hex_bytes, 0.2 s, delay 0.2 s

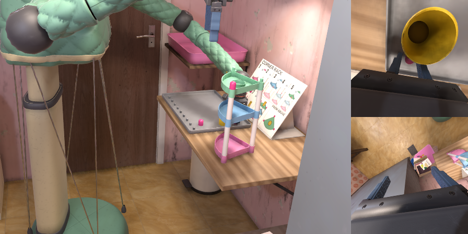R 105 249 1073, 0 100 0, -3 0 100, 110. L 350 882 1914, 0 100 0, -30 0 96, 38. Base. Camera 1712, 2 42 91, 100 -5 0

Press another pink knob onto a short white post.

800800800800800800000801802805800800800A7F800800800
